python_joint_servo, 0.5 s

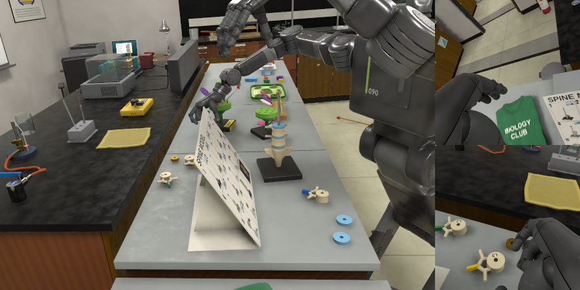R joints 63 98 -85 96 101 -22 31, 419 -541 151, 25 44 -87, 87 -50 -1, 32, tips 16 14 108, 16 79 109, 7 44 74, -10 40 66, -22 39 59. L joints 108 6 -58 74 62 -112 56, 502 -7 521, 0 0 -100, -100 0 0, 96, tips 15 12 123, 21 -106 124, 4 -106 125, -13 -107 122, -28 -104 102. Torso joints 387. Base. Camera 867 684 638, -34 -85 -40, -91 40 -7
right.servo_j([1.094, 1.703, -1.478, 1.677, 1.760, -0.387, 0.546])
right.gripper.move(0.032)
right.move_thumb(0.016, 0.014, 0.108)
right.move_index(0.016, 0.079, 0.109)
right.move_middle(0.007, 0.044, 0.074)
right.move_ring(-0.010, 0.040, 0.066)
right.move_little(-0.022, 0.039, 0.059)
left.servo_j([1.891, 0.113, -1.004, 1.286, 1.079, -1.948, 0.986])
left.gripper.move(0.096)
left.move_thumb(0.015, 0.012, 0.123)
left.move_index(0.021, -0.106, 0.124)
left.move_middle(0.004, -0.106, 0.125)
left.move_ring(-0.013, -0.107, 0.122)
left.move_little(-0.028, -0.104, 0.102)
torso.move(0.387)
base.move(0.000, 0.000, 0.000)

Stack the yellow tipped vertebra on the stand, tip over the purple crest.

right.servo_j([1.094, 1.705, -1.479, 1.678, 1.761, -0.385, 0.546])
right.gripper.move(0.033)
right.move_index(0.016, 0.080, 0.109)
right.move_ring(-0.010, 0.040, 0.065)
right.move_little(-0.021, 0.039, 0.059)
left.servo_j([1.892, 0.113, -1.003, 1.288, 1.080, -1.949, 0.987])
base.move(0.014, -0.019, 0.020)
